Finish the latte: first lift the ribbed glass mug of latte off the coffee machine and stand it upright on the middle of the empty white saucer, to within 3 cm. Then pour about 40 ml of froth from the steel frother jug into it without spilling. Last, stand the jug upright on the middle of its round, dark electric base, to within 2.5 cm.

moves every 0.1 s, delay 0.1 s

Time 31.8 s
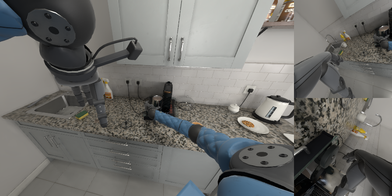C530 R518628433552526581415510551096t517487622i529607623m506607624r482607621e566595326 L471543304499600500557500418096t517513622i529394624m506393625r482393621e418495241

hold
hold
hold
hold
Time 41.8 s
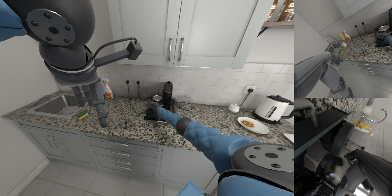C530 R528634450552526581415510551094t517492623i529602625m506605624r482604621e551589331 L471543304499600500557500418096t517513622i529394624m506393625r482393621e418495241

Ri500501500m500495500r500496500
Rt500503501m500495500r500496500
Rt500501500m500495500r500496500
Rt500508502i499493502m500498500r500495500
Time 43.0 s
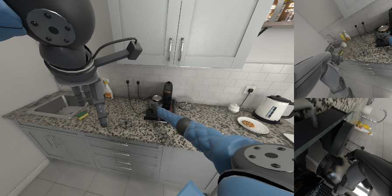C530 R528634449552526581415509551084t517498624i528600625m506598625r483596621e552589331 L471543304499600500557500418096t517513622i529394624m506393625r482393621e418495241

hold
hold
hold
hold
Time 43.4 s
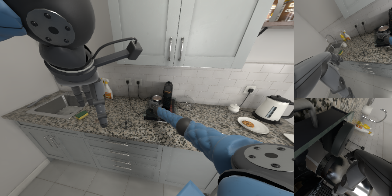C530 R528634449552526581415510551084t517498624i528600625m506598625r483596621e552589331 L471543304499600500557500418096t517513622i529394624m506393625r482393621e418495241

hold
R500496497
R499494497
R499491498
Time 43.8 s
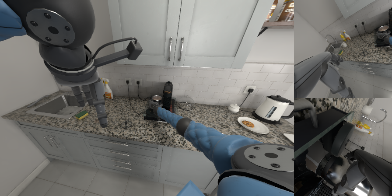C530 R528634449552526581415510551084t517498624i528600625m506598625r483596621e552589331 L471543304499600500557500418096t517513622i529394624m506393625r482393621e418495241

R498488498
R497484497
R496482494
R496482491
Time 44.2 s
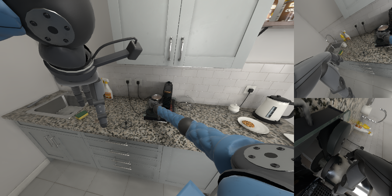C530 R528631449552526581415510551084t517498624i528600625m506598625r483596621e555589331 L471543304499600500557500418096t517513622i529394624m506393625r482393621e418494240

R495485487
R495487482
R494487478
R493488475
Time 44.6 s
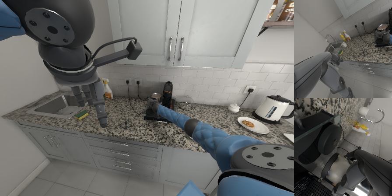C530 R526625444552526581415510551084t517498624i528600625m506598625r483596621e563590330 L471543304500600500557500418096t517513622i529394624m506393625r482393621e418494240

R493489474t500541499i498473502e517502496
R495491476
R496492480
R497494486
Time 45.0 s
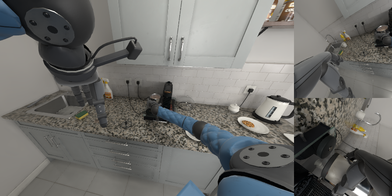C530 R523622434552526582415510551084t516498624i528600625m506598625r483596621e572592328 L471543304500600500557500418096t517513622i529394624m506393625r482393621e418495240

R498495491
hold
hold
hold
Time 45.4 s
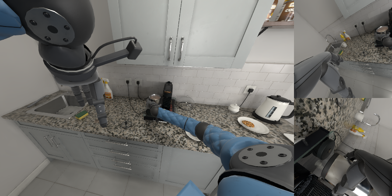C530 R522621430552526581415510551084t516498624i528600625m506598625r483596621e574592327 L471543304500600500557500418096t517513622i529394624m506393625r482393621e418494241

hold
hold
hold
R499497498
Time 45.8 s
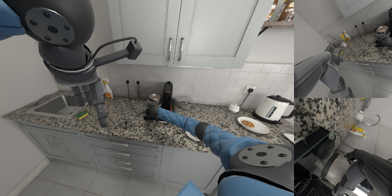C530 R522621430552526581415510551084t516498624i528600625m506598625r483596621e574592327 L471543304499600500557500418096t517513622i529394624m506393625r482393621e418494240

hold
R499497498
Ri499473503
Rt500540500i499473503
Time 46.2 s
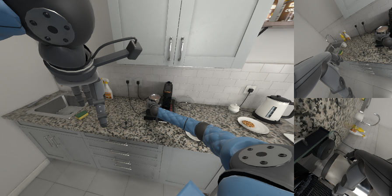C530 R522621430552526581415510551084t516498624i528600625m506598625r483596621e574592327 L471543304499600500557500418096t517513622i529394624m506393625r482393621e418494240

Ri499473503
R501497495i499473502
R503497492500501500500i499473502r500492501
R507496487500503500500i499473502r500492501
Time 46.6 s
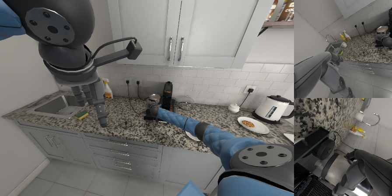C530 R522621430552526581415510551085t516497624i528600625m506598625r483596621e574593327 L471543304499600500557500418096t517513622i529394624m506393625r482393621e418494240

R510496482500505501500t501541500i499474502r500492501
R514496475500506501500i499474502r500492501
R517496470500507500500i499474502r500492501
R520495465500509501500i499474502r500493500
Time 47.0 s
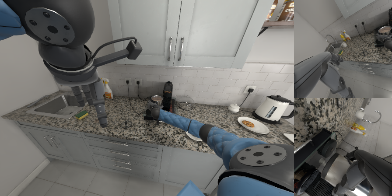C530 R526621422557527578418510556085t516497624i528599625m506598625r483596622e580594324 L471543304500600500557500418096t517513622i529394624m506393625r482393621e418494240

R523495460500510501500t502541500i499474502r500493500
R525496457499511501500i499474502r500493500e522499489
R525497456499512501500i499474502r500492501e520499489
R524500457500512501500i499474502r500492501e516501488
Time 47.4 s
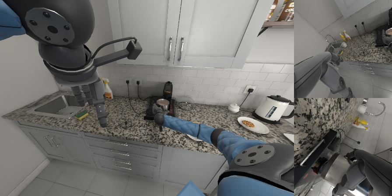C530 R537620406566529569426509567085t516497624i528599625m506598625r483596621e590594319 L471543304500600500557500418096t517513622i529394624m506393625r482393621e418495241

R524503458500513500500i499474502r500492501e513503488
R524506459499514500500i499474502r500493501
R523511460499514501500i499474502r500493500
R523512465499514502500i499474502r500493500
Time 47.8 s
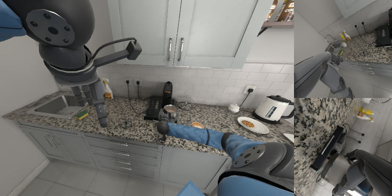C530 R548622387578531555440509580085t516497624i528599625m506598625r483596622e597595313 L471543304500600500557500418096t517513622i529394624m506393625r482393621e418495241

R522512470498513503500i499474502r500493500
R520510476497512505500i499474502r500492501
R519508481497510506500i499474502r500492501
R519502488496507508500i499474502r500492501
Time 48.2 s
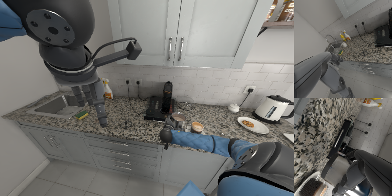C530 R558628374585537539456508589085t516497624i528599625m506597625r483596621e601597308 L471543304500600500557500418096t517513622i529394624m506393625r482393621e418495241

R518497493496505510500i499474502r500493501
R518493498496503511500i499474502r500493500
R518490502495501512500i499474502r500493500e523472500
R517489504496501512500t503545498i498472501r500496500e523467501
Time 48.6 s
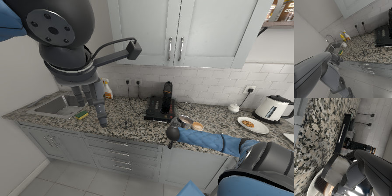C530 R566630371581551529462508592085t516497624i528599625m506597625r483595622e608591305 L471543304500600500557500418096t517513622i529394624m506393625r482393621e418495241

R517489505496501512500i498472501r500495500
R517490505496500511500
R517491504497500510500
R515493503498500508500
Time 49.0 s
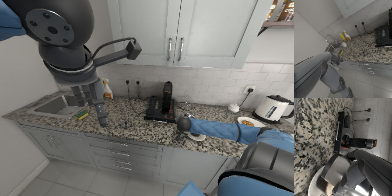C530 R574627373570567525461508592084t517498624i528600624m506598625r483596621e618575305 L471543304500600500557500418096t517513622i529394624m506393625r482393621e418495241

R512494503498500507500e510484492
R510495503499500506500e507496490
R508494502500500504500
R506495501500501502500
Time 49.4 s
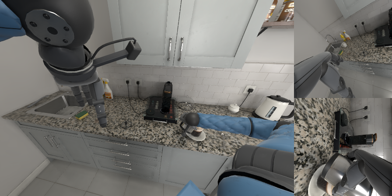C530 R579626375562575522459506591084t517498624i528600624m506598625r483596621e624567302 L470543304500600500557500418096t517513622i529394624m506393625r482393621e417495241

R504495500500501501500
R501496499500500501500
hold
hold
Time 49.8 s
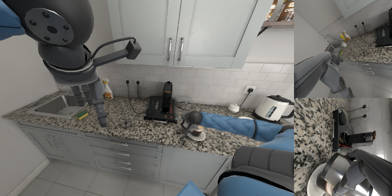C530 R581625376560577521460506591084t517498624i528600624m506598625r483596621e625569299 L470543304500600500557500418096t517513622i529394624m506393625r482393621e417495241

hold
hold
hold
hold
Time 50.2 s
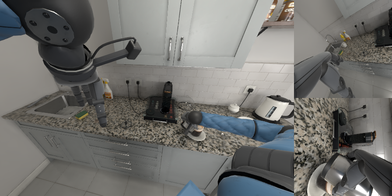C530 R581626376560577521460506591084t517498624i528600624m506598625r483596621e625569299 L470543304499600500557500418096t517513622i529394624m506393625r482393621e418495241

hold
hold
hold
R500500498497499507500
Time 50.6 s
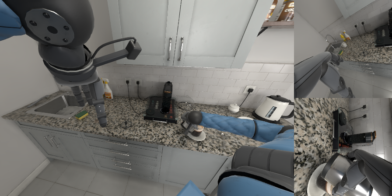C530 R581625376560577522460506591084t517498624i528600624m506598625r483596621e625569299 L470543304499600500557500418096t517513622i529394624m506393625r482393621e418495241

R499503498494499514500
R498502497494500516500
R496498497495500515500
R496496497497500510500
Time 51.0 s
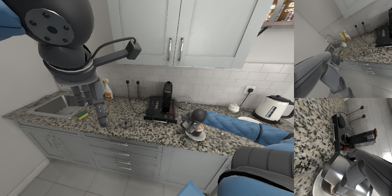C530 R580628375546587516458506591084t517498624i528600624m506598625r483596621e626573293 L471543304499600500557500418096t517513622i529394624m506393625r482393621e418495241

R497495498499500505500
hold
R500495498500500502500
hold
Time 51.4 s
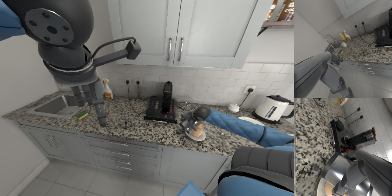C530 R579627375537592513457504590084t517498624i528600624m506598625r483596621e626575291 L470543304499600500557500418096t517513622i529394624m506393625r482393621e417495241

R501496498
R503496500502500493500
R506495501505500486500e499487513
R507490502506500485500e499487512
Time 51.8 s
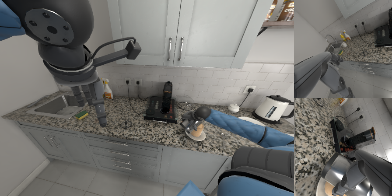C530 R580627375540591514458505590084t517498624i528600624m506598625r483596621e626575291 L470543304499600500557500418096t517513622i529394624m506393625r482393621e417495241

R507487501505500487500
R505489500503500491500
R502494498501500496500
hold
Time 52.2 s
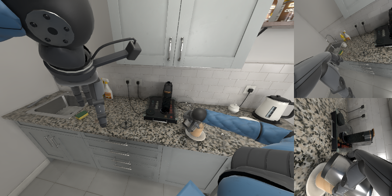C530 R584624377556580520459506591084t517498624i528600624m506598625r483596621e626571295 L470543304499600500557500418096t517513622i529394624m506393625r482393621e417495241

hold
hold
hold
hold
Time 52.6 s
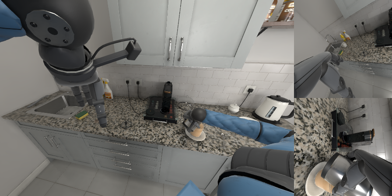C530 R584623377557580520459507591084t517498624i528600624m506598625r483596621e626571295 L470543304499600500557500418096t517513622i529394624m506393625r482393621e417495241

hold
hold
hold
hold
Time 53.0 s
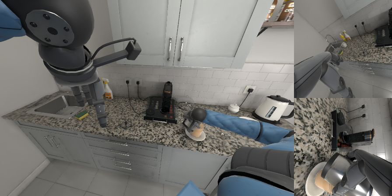C530 R584623377557580520459507591084t517498624i528600624m506598625r483596621e626571295 L470543304499600500557500418096t517513622i529394624m506393625r482393621e417495241

hold
hold
hold
R494503497498500507500
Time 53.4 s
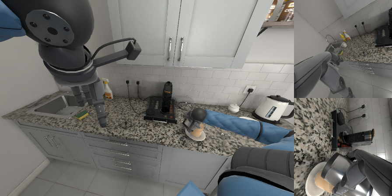C530 R584623377557580520459507591084t517498624i528600624m506598625r483596621e626571295 L470543304499600500557500418096t517513622i529394624m506393625r482393621e417495241

R490508496495500515500
R492505495494500517500
R494499496495500516500
R496496497497500510500
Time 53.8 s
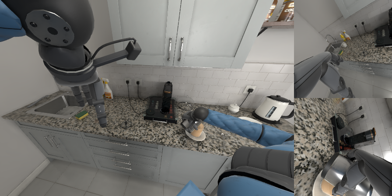C530 R581627376542589515458505590084t517498624i528600624m506598625r483596621e626574292 L470543304500600500557500418096t517513622i529394624m506393625r482393621e417495241

hold
R502497499503500493500
R505496500505500486500
R506492501505500485500
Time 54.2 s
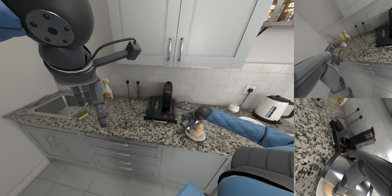C530 R580627376538591514457504590084t517498624i528600624m506598625r483596621e626575291 L470543304499600500557500418096t517513622i529394624m506393625r482393621e417495241

R506488501505500487500e499489511
R504490500503500492500e500491507
R502494498501500496500
hold
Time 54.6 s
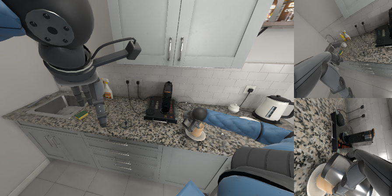C530 R584624377555582519459506591084t517498624i528600624m506598625r483596621e626571295 L470543304500600500557500418096t517513622i529394624m506393625r482393621e417495241

hold
hold
hold
hold
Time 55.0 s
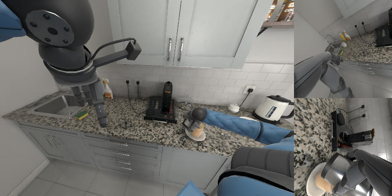C530 R584624377556581519459507591084t517498624i528600624m506598625r483596621e626571295 L470543304499600500557500418096t517513622i529394624m506393625r482393621e417495241

hold
hold
hold
hold
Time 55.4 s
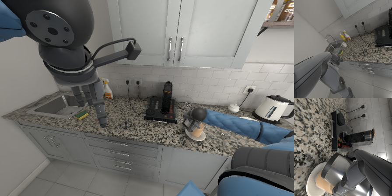C530 R584624377556581519459507591084t517498624i528600624m506598625r483596621e626571295 L470543304499600500557500418096t517513622i529394624m506393625r482393621e417495241

hold
Re499505499
Re496517495
Re493527492
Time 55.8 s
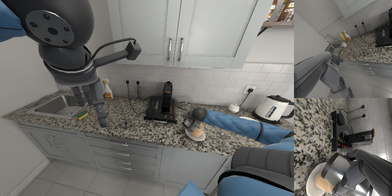C530 R584624377556581519459507591084t517498624i528600624m506598625r483596621e626572294 L470543304499600500557500418096t517513622i529394624m506393625r482393621e417495241

R499497499501500500500e491530491
Re489530491
R499497498e487531491
Re484531492
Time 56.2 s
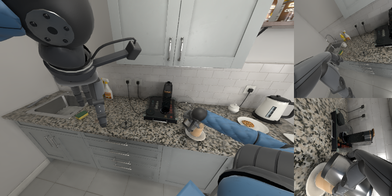C530 R584624377556581520459506591084t517498624i528600624m506598625r483596621e622584290 L470543304499600500557500418096t517513622i529394624m506393625r482393621e417495241

Re482531492
Re480529493
Re478529494
Re475528495
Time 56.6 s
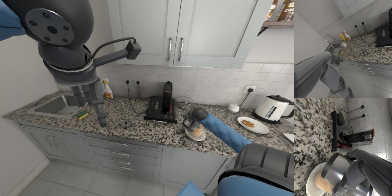C530 R584624377556581520459506591084t517498624i528600624m506598625r483596621e614598286 L470543304499600500557500418096t517513622i529394624m506393625r482393621e417495241

Re474526496
R498497498e477520497
R496497497501500499500e486511499
R494497496501500497500
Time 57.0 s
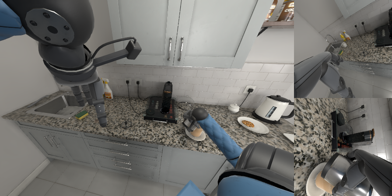C530 R584624377556581520459506591084t517498624i528600624m506598625r483596621e604609284 L470543304499600500557500418096t517513622i529394624m506393625r482393621e418495241

R490498495501500496500
R486498494502501495500
R483499492503501493500
R481501491504500491500
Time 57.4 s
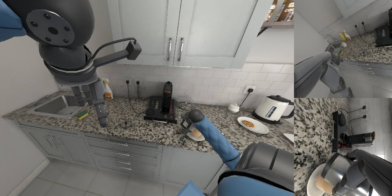C530 R580624375561577521460507591084t517498624i528600624m506598625r483596621e601611284 L471543304499600500557500418096t517513622i529394624m506393625r482393621e418495241

R480503491504500490500
R479505491505500489500
R480506491505500487500
R482507492505500486500
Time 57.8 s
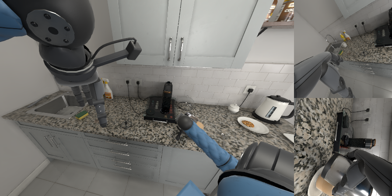C530 R572626372572565525461507592084t517498624i528600624m506598625r483596621e598613285 L471543304499600500557500418096t517513622i529394624m506393625r482393621e418495241

R483509494505499486500
R484508495505499487500
R483503499505498488500
R482499504504497489500
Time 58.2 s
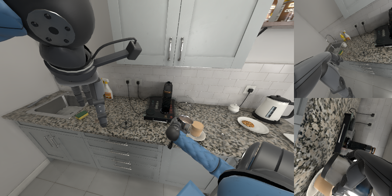C530 R565630370583546530462508592084t517498624i528600624m506598625r483596621e593616285 L471543304499600500557500418096t517513622i529394624m506393625r482393621e418495241

R481494510503496491500
R479489515503494493500
R477485520503492495500
R476482525502491497500
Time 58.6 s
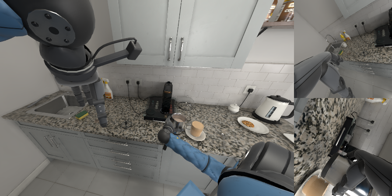C530 R556628375587531538457509590084t517498624i528600624m506598625r483596621e587617291 L471543305499600500557500418096t517513622i529394624m506393625r482393621e418495241

R473481531501490499500
R472483535500490500500
R471487536500489500500
R470490537501489500500
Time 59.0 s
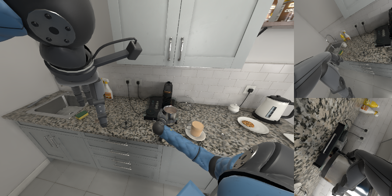C530 R544621390582528550446509583084t517499624i528600624m506598625r483596621e580615301 L471543304499600500557500418096t517513622i529394624m506393625r482393621e418495241

R469494538501489500500
R469497538501488500500
R470499537500489500500e480487523
R472500535500490500500
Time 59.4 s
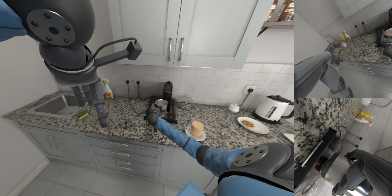C530 R531620408573526563433509573084t517499624i528600624m506598625r483596621e571611310 L471543304499600500557500418096t517513622i529394624m506393625r482393621e418495241

R474502532501491501500
R476503527500493501500
R480502522500495500500
R484502517500496500500
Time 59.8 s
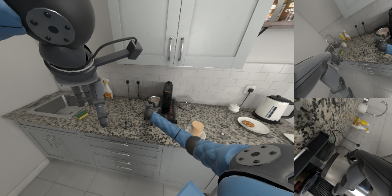C530 R519621423565526572424509565084t517499624i528600624m506598625r483596621e561605318 L471543304499600500557500418096t517513622i529394624m506393625r482393621e418494241

R489503511500497501500
R492502507
R495501503
R497499501
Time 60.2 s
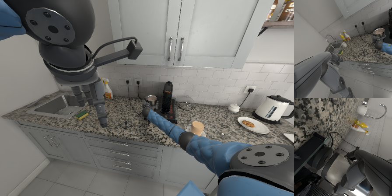C530 R514624430562526574422509562084t517499624i528600624m506598625r483596621e554602321 L471543304499600500557500418096t517513622i529394624m506393625r482393621e418494241

R499498499
hold
hold
hold
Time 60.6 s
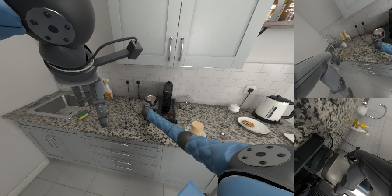C530 R513624431562526574422509562084t517499624i528600624m506598625r483596621e553602322 L471543304499600500557500418096t517513622i529394624m506393625r482393621e418494241

R500499498
R500501498
R500503499
R500504499
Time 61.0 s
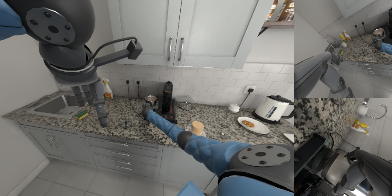C530 R513625431562526574422509562084t517499624i528600624m506598625r483596621e553602322 L471543304499600500557500418096t517513622i529394624m506393625r482393621e418494241

R499504498
R499503498
R500502498
R500499498
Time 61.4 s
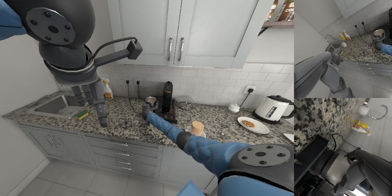C530 R513628431562527574422509562084t517499624i528600624m506598625r483596621e552602321 L471543304499600500557500418096t517513622i529394624m506393625r482393621e418494241

hold
hold
R500498498
R500499498t501534500i498478502m500488500r500495500
